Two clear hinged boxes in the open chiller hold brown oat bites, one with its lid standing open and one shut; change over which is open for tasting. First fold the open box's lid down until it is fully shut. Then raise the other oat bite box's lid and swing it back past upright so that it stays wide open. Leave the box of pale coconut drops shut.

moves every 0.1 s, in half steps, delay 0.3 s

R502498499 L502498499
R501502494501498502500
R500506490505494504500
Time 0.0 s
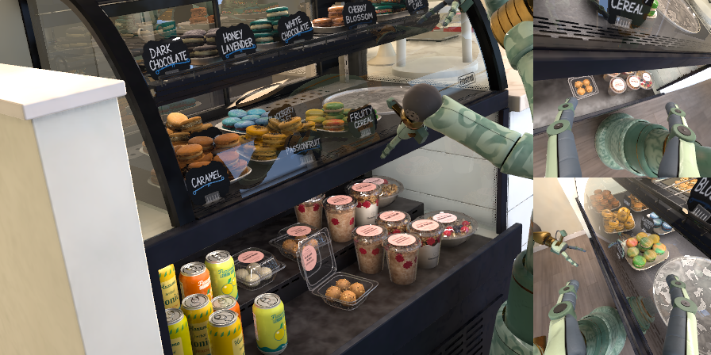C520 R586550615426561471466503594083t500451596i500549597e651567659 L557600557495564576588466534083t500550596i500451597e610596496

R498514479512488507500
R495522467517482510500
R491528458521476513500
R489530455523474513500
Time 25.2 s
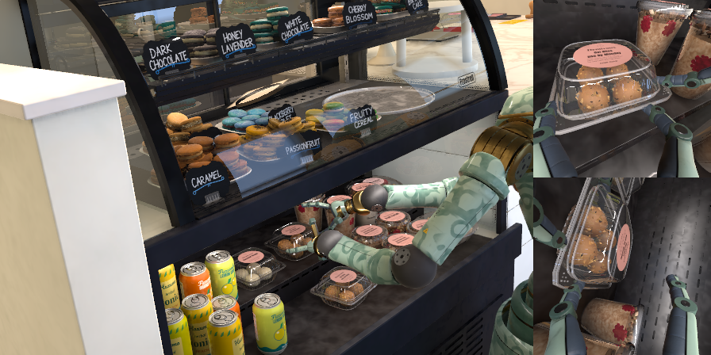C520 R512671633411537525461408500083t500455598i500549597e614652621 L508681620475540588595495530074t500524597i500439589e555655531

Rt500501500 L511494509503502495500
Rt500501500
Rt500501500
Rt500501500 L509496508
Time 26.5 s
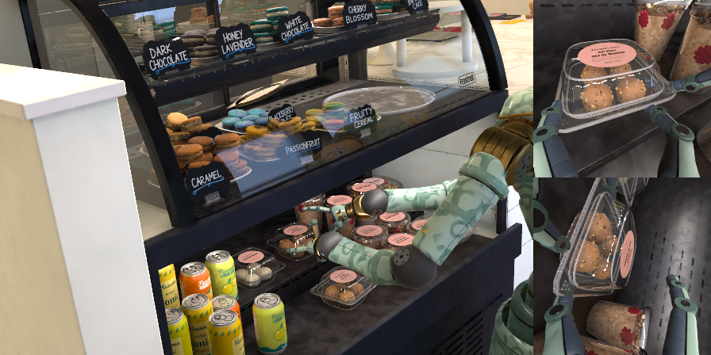C520 R512674633410537525462407501083t500447595i500549597e614652620 L507684620473541587596508526070t500526597i500445592e555655532

R508500504 L481500481502502499500t500498500i500528501
R505500503497502499500t500503501 L486502484509498495500t500497500i500522499
L494502487515496493500t500494498i500518496
R504498499498500501500t500501500 L501502491516496492500t500484496i500520493
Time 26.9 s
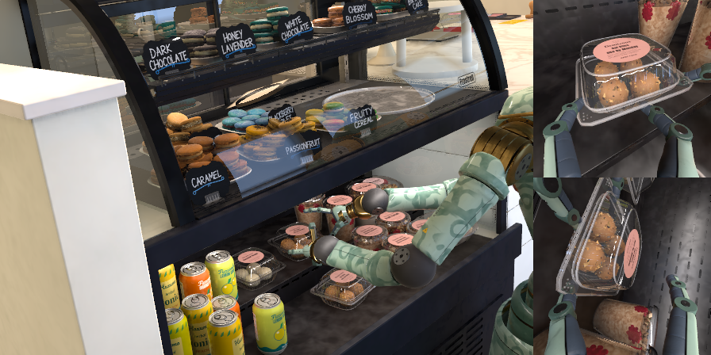C520 R513675634412542524458409505083t500452597i500549597e615652622 L504684617473540587596512525045t500522596i500467598e555655532

L505502496515498493500t500491498i500509497
Rt500499500 L506502498509498495500t500496500i500503499
R501496497 L504498501
Rt500499500 Lt500499501i500504500
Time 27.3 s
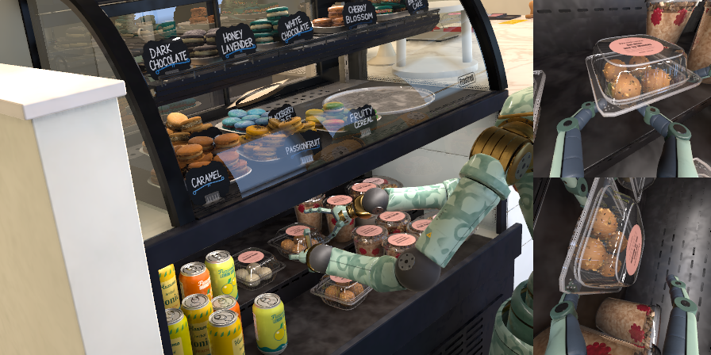C520 R514675634413542524458410506083t500453597i500549597e615652622 L502685615472533590596505528021t500514595i500483596e559658533

Rt500499499 Li500503500
Lt500500501i500503500
Lt500505501i500499500
Lt500513501i500494500
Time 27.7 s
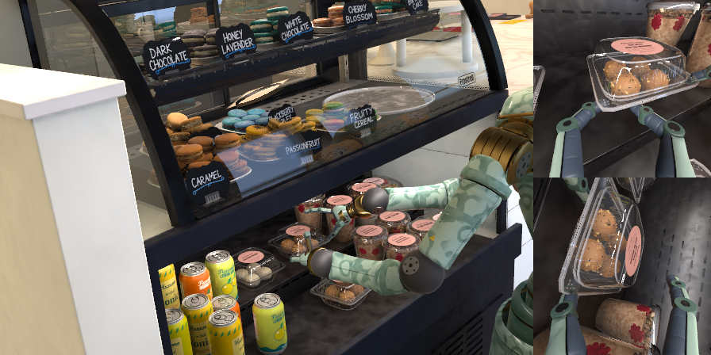C520 R514675634413542524458410506083t500451597i500549597e615652621 L502685614472531591596503528020t500512595i500481596e559659533

Lt500517501i500490500
Li500490500
Lt500507500i500494500
hold
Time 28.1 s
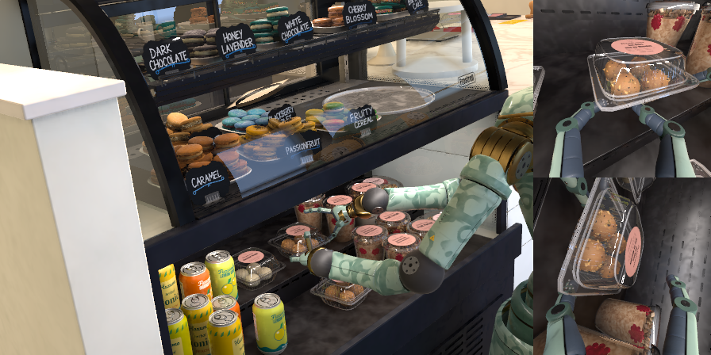C520 R513675634413542524458410506083t500450596i500549597e614652621 L502685615472531591596503528032t500520596i500478597e559659533

hold
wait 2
L505498503
L510498505
R502498499 L513498508
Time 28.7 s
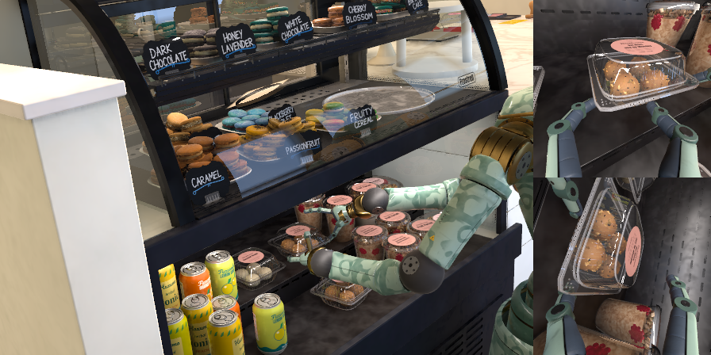C520 R513675634413542524458410506083t500450596i500549597e614652621 L502685615472531591596503528049t500530597i500470597e559659533

L518498511
R499498498 L521498512
L523498513
R499496496 L524500515
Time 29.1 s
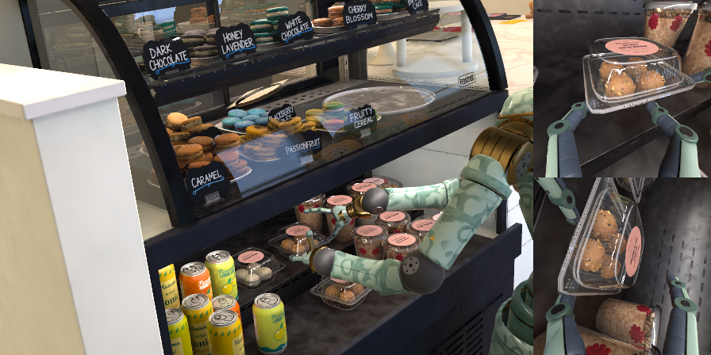C520 R513675634413542524458410506083t500450596i500549597e614652621 L505686616472531591596503528051t500530597i500468597e560659533

R498496494t500501501 L525500517i500510501
R498496492 L525500517i500516502
R495496491t500503502 L526500517i500523503
R492496490t500505503 L525500517i500529503
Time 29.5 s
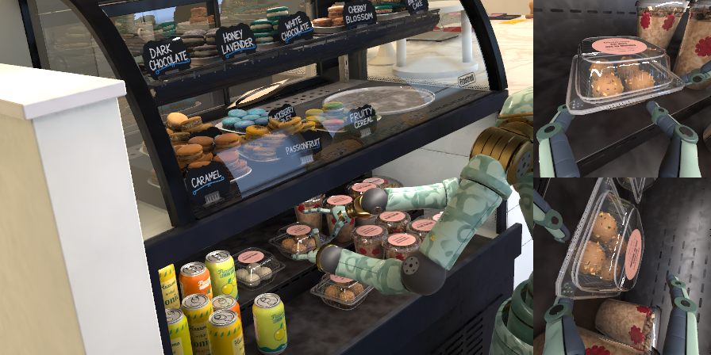C520 R513675633413543524457410506083t500448595i500549597e614652621 L508686619472531591596503529065t500530597i500454594e560659532

R492496488t500507504 L523500518i500536504
R492496488t500510505 L520498515i500543503
R494496487t500514506 L519498513i500549502
R494494487t500517507 Li500554500
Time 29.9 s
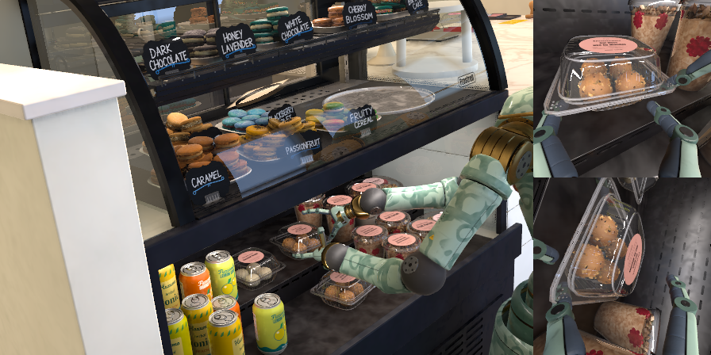C520 R512675633413544524456410505083t500442592i500549597e613650621 L511686621471531591595503530076t500530597i500443590e560659532

Rt500519508 Li500557499
Rt500521508
Rt500523509
Rt500525509
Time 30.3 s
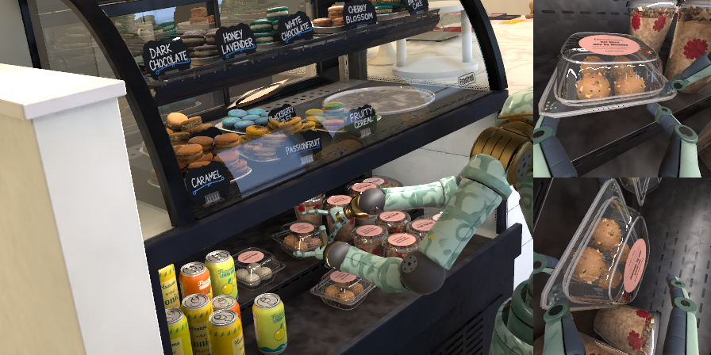C520 R512676633414545524455411503083t500441591i500549597e612650620 L511686621470531590595503530076t500530597i500443590e560658532

Rt500526509
Rt500528509
Rt500530509
Rt500531508
Rt500532508
Rt500532508
Rt500532508
Rt500532507
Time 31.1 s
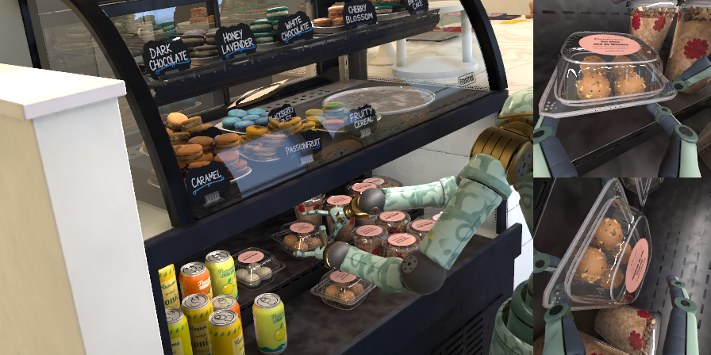C520 R512676633414546524454411504083t500444593i500549597e612650620 L511686621470531590595504530076t500530597i500443590e560658532

Rt500533507
hold
L518502511
hold
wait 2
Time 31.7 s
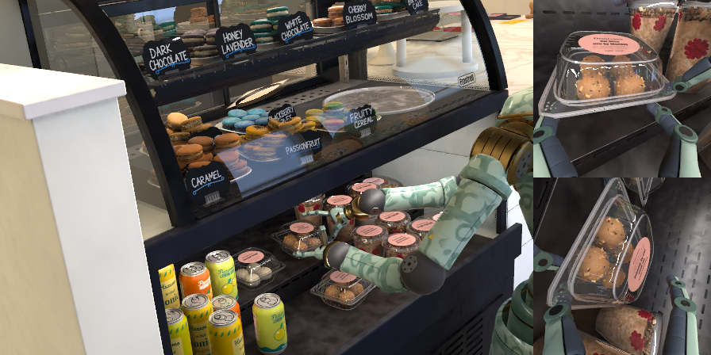C520 R512676633414546524454411504083t500446594i500549597e612650620 L511686621470531590595504530076t500530597i500443590e560658531

hold
Rt500532507
hold
Rt500533506
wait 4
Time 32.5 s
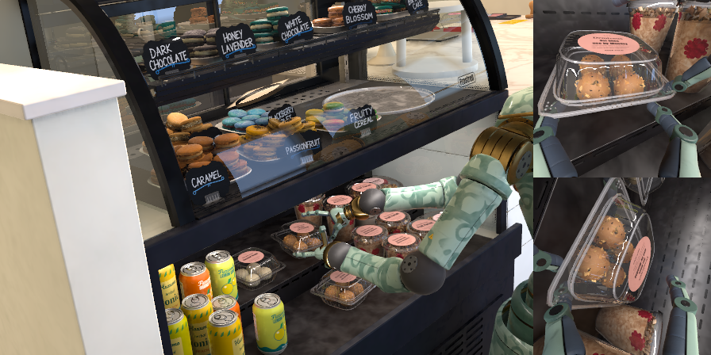C520 R512676633414546524454411504083t500446594i500549597e612650620 L511686621470531590595504530076t500530597i500443590e560658531

hold
hold
Rt500530505
hold
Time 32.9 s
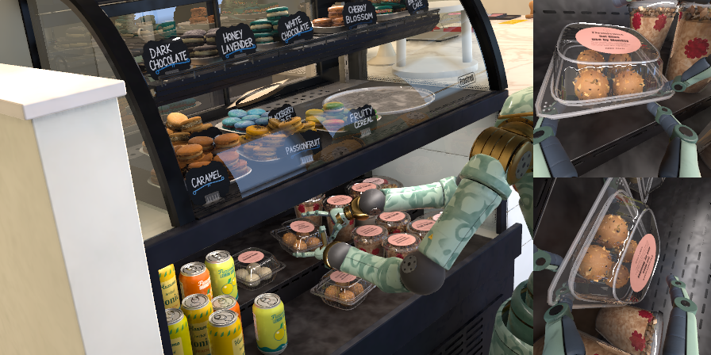C520 R512677633414545525454411503083t500448595i500549597e612650620 L511686621470531590595504530076t500530597i500443590e560658531

hold
Rt500529506
Rt500528506
hold
Rt500528506
Rt500528506
Rt500528506
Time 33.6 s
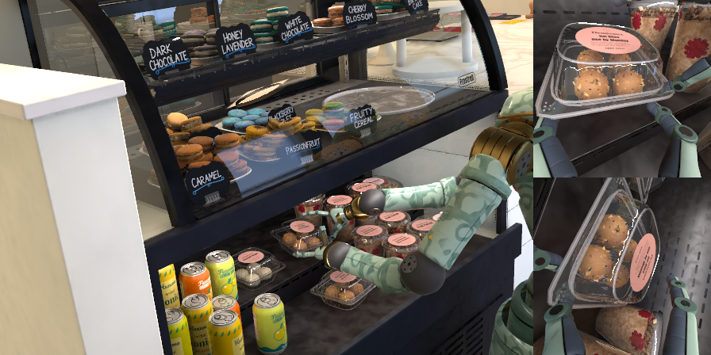C520 R512677633414545525454411503083t500447595i500549597e612650620 L511686621470531590595504531076t500530597i500443590e560658531

hold
Rt500527506
hold
hold
hold
hold
Rt500526506
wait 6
Rt500525507
hold
hold
hold
hold
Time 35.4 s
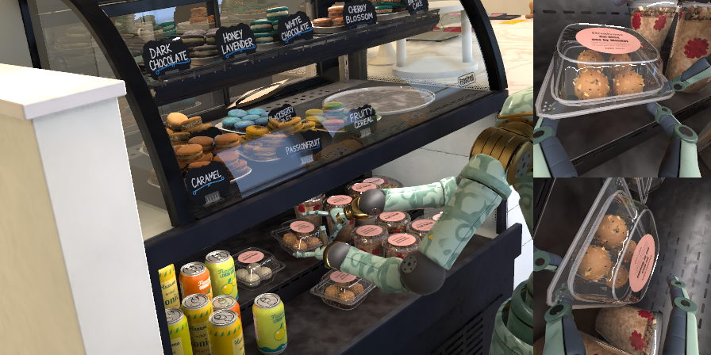C520 R512676633414545524454411503083t500447595i500549597e612650620 L511686621470531590595504530076t500530597i500443590e560658531

Rt500527507
hold
hold
Rt500528506
hold
Rt500529506
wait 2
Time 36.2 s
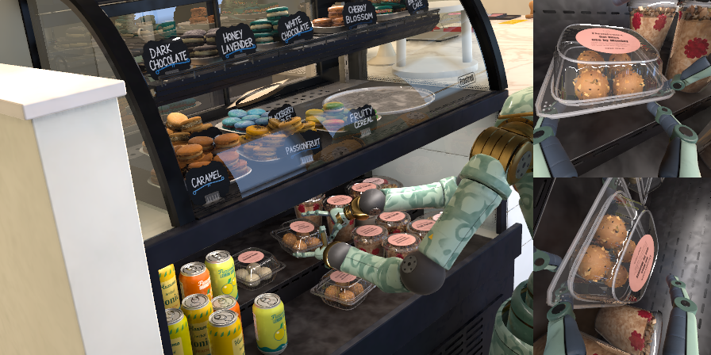C520 R512676633414545524454411503083t500447595i500549597e612650620 L511686621470531590595504530076t500530597i500443590e560658531

hold
hold
hold
hold
hold
hold
Rt500529506
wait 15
Rt500530506
Rt500530505
hold
hold
hold
Rt500529505
